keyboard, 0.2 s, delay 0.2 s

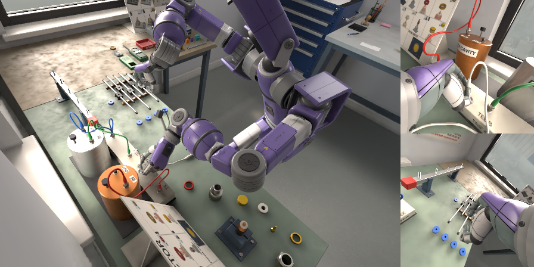R -163 558 750, 0 100 0, -80 0 60, 13, tips 17 27 106, 17 67 108, 6 44 74, -10 41 66. L -141 671 451, -72 69 -6, -9 0 100, 2, tips 18 -34 107, 18 -57 108, 7 -45 62, -10 -43 55. Base. Camera 720, 8 73 68, 99 -11 0

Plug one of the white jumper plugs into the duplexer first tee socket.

L> a1 f2 x2 thumb 0 3 2 index -1 -4 2
